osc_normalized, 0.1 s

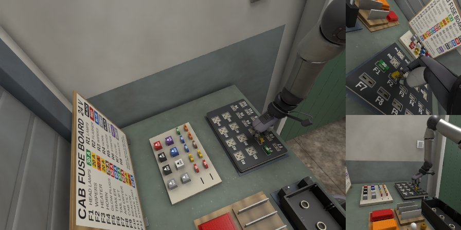R 298 -399 65, 0 0 -100, 100 -2 0, 0, tips 13 30 104, 13 47 106, 6 37 55, -9 35 49. Base. Camera 619 -99 737, -7 -64 -77, -93 32 -19

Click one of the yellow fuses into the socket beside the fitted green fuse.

[0.001, 0.000, -0.011, 0.000, 0.000, 0.000, 1.00, 0.000, 0.000, 0.000, 0.000, 0.000, 0.000, 0.000, 0.000, 0.000, 0.000, 0.000, 0.000, 0.000, 0.000, 0.000]
